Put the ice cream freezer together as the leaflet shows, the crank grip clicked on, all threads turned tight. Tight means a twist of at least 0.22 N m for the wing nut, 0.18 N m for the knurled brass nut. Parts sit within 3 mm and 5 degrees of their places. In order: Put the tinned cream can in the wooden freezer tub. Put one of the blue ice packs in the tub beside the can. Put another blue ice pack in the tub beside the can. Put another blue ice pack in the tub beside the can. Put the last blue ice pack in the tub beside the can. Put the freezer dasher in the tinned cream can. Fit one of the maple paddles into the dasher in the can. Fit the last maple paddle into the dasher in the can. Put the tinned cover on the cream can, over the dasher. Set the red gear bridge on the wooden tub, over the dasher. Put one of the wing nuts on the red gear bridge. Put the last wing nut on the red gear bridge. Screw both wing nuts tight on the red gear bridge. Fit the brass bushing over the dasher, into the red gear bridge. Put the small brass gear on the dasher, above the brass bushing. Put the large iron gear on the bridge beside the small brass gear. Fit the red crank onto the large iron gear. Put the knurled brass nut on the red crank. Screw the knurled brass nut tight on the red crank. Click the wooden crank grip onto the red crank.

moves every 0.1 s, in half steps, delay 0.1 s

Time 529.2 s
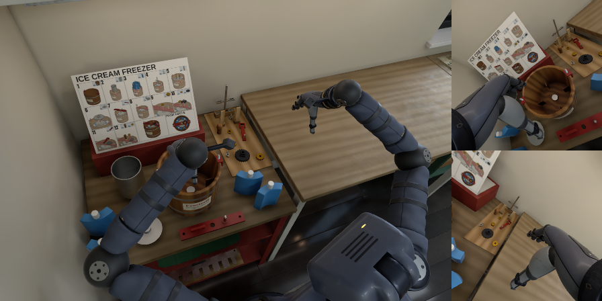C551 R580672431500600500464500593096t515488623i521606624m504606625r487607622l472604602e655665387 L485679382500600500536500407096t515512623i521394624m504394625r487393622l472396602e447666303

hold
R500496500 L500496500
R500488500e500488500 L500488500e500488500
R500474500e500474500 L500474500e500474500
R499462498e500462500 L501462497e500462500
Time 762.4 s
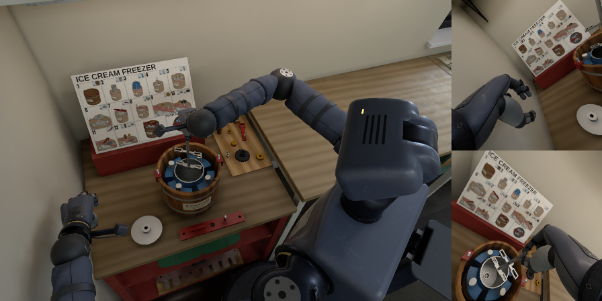C551 R482671406496599513470487594000t516537624i516556626m506545562r490542556l478542551e552635428 L422688345488594532531534411032t514476624i524430625m506429625r490460566l479461560e467646236

R499500498
R499514498504500499500e496490495
R500528500507500496500e496482493
R501534502507500496500e496482493
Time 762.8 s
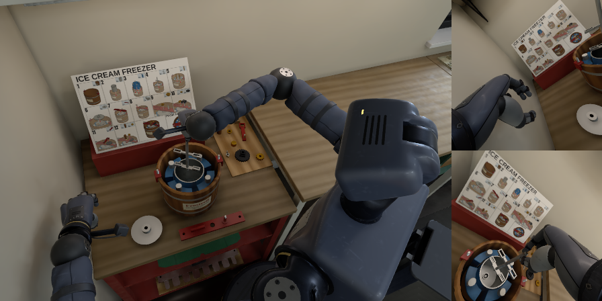C551 R482673406497599515470485594000t516537624i516556626m506545562r490542556l478542551e552634428 L422689345488594532531534411032t514476624i524430625m506429625r490460566l479461560e467646236

R503536501e499484496
R502538499e499490498
R502538499e499492498
R500538500e497500497
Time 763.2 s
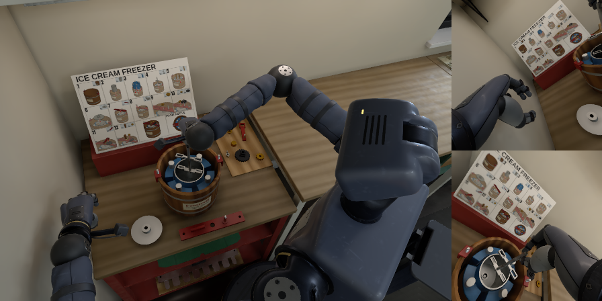C551 R482682406499598517470483594000t516537624i516556626m506545562r490542556l478542551e551631427 L422688345488594532531534411032t514476624i524430625m506429625r490460566l479461560e467646236

R500536500e498514501
R499536498e496520499
R502538499e495518497
R502536499
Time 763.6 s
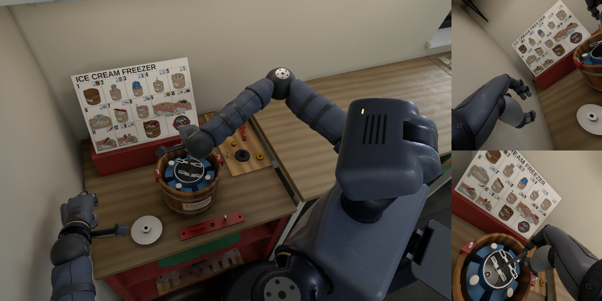C551 R482690406499599517470483594000t516537624i516556626m506545562r490542556l478542551e551633426 L422688345488594532531534411032t514476624i524430625m506429625r490460566l479461560e467646236

R500530500
R500518500
hold
hold
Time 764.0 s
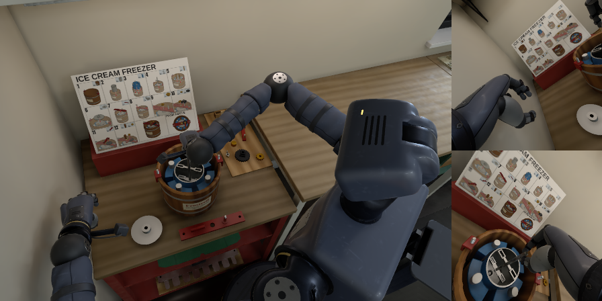C551 R482696406499599517470483594000t516537624i516556626m506545562r490542556l478542551e550637426 L422688345488594532531534411032t514476624i524430625m506429625r490460566l479461560e467646236

hold
hold
hold
hold
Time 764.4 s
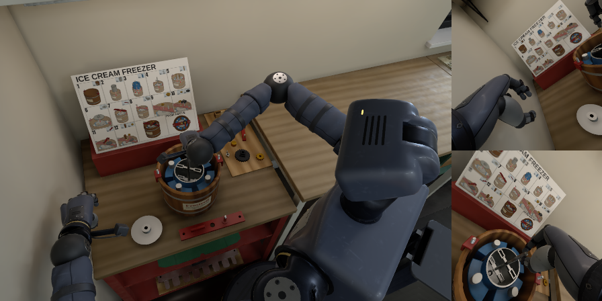C551 R482696406499599517470483594000t516537624i516556626m506545562r490542556l478542551e550637426 L422688345488594532531534411032t514476624i524430625m506429625r490460566l479461560e467646236

hold
R502498499499500498500
R502498499501498497500
R500498500501498497500
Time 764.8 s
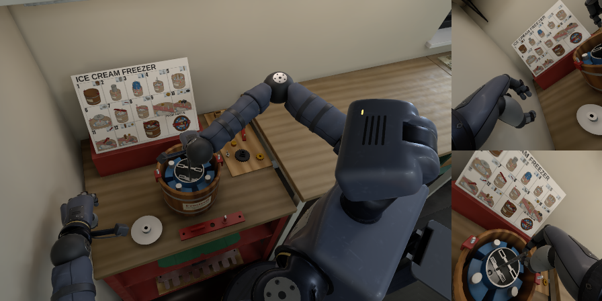C551 R482696406500599517469484594000t516537624i516556626m506545562r490542556l478542551e550637426 L422688345488594532531534411032t514476624i524430625m506429625r490460566l479461560e467646236

hold
hold
hold
R501514497
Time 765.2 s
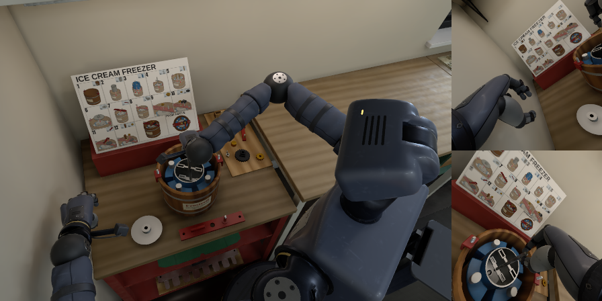C551 R482696406500598517469483593000t516537624i516556626m506545562r490542556l478542551e550636426 L422688345488594532531534411032t514476624i524430625m506429625r490460566l479461560e467646236

R501530497501502497500
R499540498
R499538498
R502530499
